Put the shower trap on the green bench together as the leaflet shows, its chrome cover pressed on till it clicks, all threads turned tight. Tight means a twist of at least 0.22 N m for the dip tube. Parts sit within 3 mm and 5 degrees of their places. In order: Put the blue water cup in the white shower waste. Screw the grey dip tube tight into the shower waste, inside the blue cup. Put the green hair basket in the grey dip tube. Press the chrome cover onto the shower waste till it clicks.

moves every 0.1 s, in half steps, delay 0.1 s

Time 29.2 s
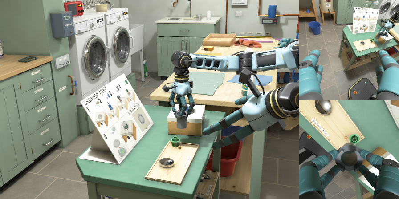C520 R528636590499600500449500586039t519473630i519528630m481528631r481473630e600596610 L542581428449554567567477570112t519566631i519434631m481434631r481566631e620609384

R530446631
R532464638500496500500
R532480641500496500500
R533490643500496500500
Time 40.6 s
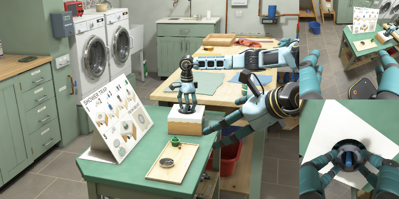C520 R539655640500600500469500595041t519472630i519529630m481527630r481473630e612595619 L542581428449554567567477570112t519566631i519434631m481434631r481566631e620609384

R503498500500586500500
R503498500500612500500
R503498500500630500500
R503498500500638500500
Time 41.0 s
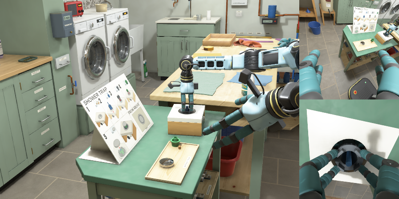C520 R539655640501600500513500599041t520472630i519529630m481527630r481473630e612595618 L542581428449554567567477570112t519566631i519434631m481434631r481566631e620609384

R503498500500642500500
R501498501500642500500
R501498501500642500500
R504498501501642501500
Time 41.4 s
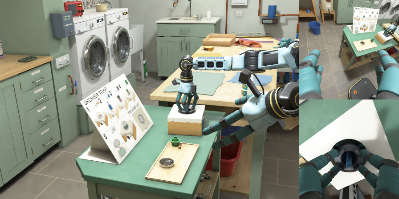C520 R539655640501600500577499564040t520472630i519528630m481527630r481473630e612596618 L542581428449554567567477570112t519566631i519434631m481434631r481566631e620609384

R504498501501642501500
R504498501500644500500
R504498501500644500500
R504498501500644500500
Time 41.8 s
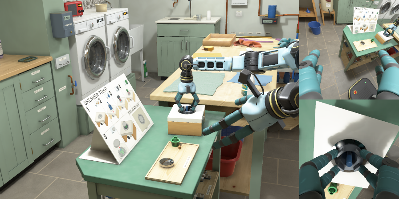C520 R539655640500600500600499493040t520472630i519528630m481527630r481473630e612597618 L542582428449554567567477570112t519566631i519434631m481434631r481566631e620609384

R504498501500642500500
R504498501500642500500
R504498501500642500500
R506498500500642500500
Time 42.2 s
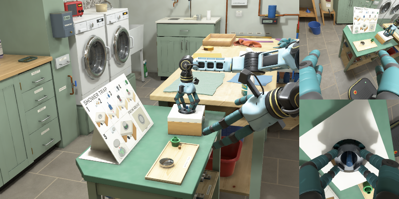C520 R538655640500600499567500426040t520472630i519528630m481527630r481473630e612598617 L542581428449554567567477570112t519566631i519434631m481434631r481566631e620609384

R506498500500642500500
R506498500500642500500e497516492
R506498500500642500500t499523492i501464484m501467486r501534485
R506498500500642500500i501463484m501466485r501534485
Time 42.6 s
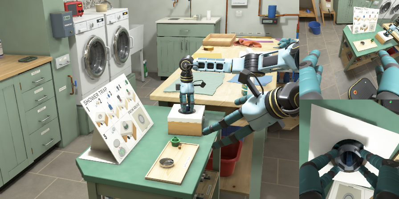C520 R538655640500600500497500400040t520472630i519528630m481527630r481473630e612599617 L541582428449555567567477570112t519566631i519434631m481434631r481566631e620609384

R506498500500632500500i501463484m501466485r501534485
R507498498500618500500i501463484m501466485r501534485
R507498498500598500500i501463484m501466485r501534485
R505498497500578500500i501463484m501466485r501534485
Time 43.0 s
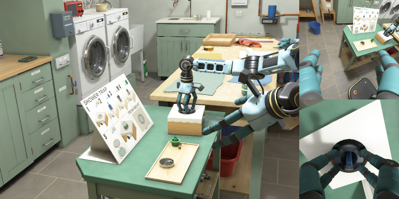C520 R538655640499600500434500425040t519472630i519528630m481527630r481473630e612601616 L542581428449555567567477570112t519566631i519434631m481434631r481566631e620609384

R505498497500560500500i501463484m501466485r501534485
R505498497500544500500i501463484m501466485r501534485
R505498497500528500500i502463484m502466485r502534485
Ri502464484m502466485r502534485
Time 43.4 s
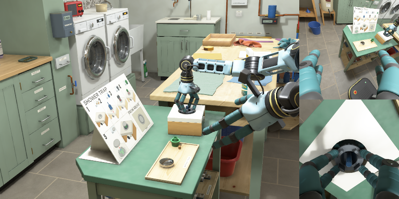C520 R539655640499600500414500449040t519472630i519528630m481527630r481473630e612602615 L542581428449555567567477570112t519566631i519434631m481434631r481566631e620609384

Ri502464484m502466485r502534485
Ri502464484m502466485r502534485
Ri502464484m502466485r502534485
Ri502464484m502466485r502534485
Rt499517495i501471489m501474490r501527490
Rt500506499i501490498m501491498r501510498
Rt500499500i500501500m500501500r500499500
R501498499t500497500i500503500m500503500r500497500
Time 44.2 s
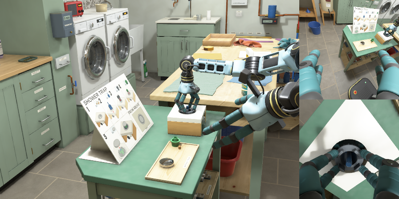C520 R539655640499600500413500451041t519472630i519529630m481528630r481473630e612602615 L542581428449554567567477570112t519566631i519434631m481434631r481566631e620609384

Rt500496500i500504500m500504500r500495500
Ri500503500
Rt500498500
R503498500500502500500
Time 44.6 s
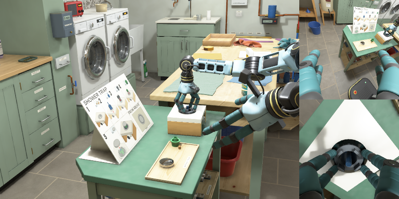C520 R539655640500600500412500453049t519468630i519533631m481531630r481468630e612602615 L542581428449554567567477570112t519566631i519434631m481434631r481566631e620609384

hold
hold
R501472499t499502501i500496500m500496500r500504500
R501446499500496500500t499511499i500482497m500483497r500517497
R498428490507478495500t499505500i500492499m500493499r500508499
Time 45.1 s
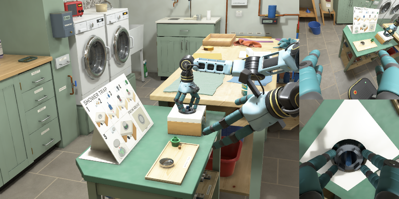C520 R539654640500600500412500453048t519468630i519532631m481531630r481468631e612602615 L542581428449554567567477570112t519566631i519434631m481434631r481566631e620609384

R495430479514454491500t500514497i500479495m500480495r500521495
R490452467523430486500t500496501i500508502m500508502r500492502
R485476460530412481500
R483496456533402478500
